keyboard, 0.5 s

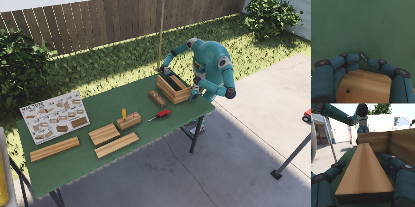R 271 1291 1753, 51 1 -86, -86 0 -51, 82, tips 0 -50 146, 12 49 147, -12 49 146. L 422 1323 1486, 0 100 0, -75 0 -67, 16, tips 0 17 129, 12 -16 130, -12 -16 130. Base. Camera 1359, 3 68 73, 100 -5 0

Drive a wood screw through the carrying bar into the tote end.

R> x1 L> d3 f12 e3
